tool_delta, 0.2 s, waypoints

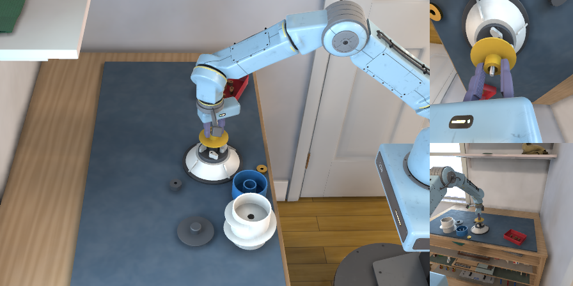R 23 1026 1120, 1 100 0, -92 1 -40, 27. Base. Camera 1158, 3 69 72, 100 -4 0

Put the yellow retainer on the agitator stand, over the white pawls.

R500500503500500500473 B500500500
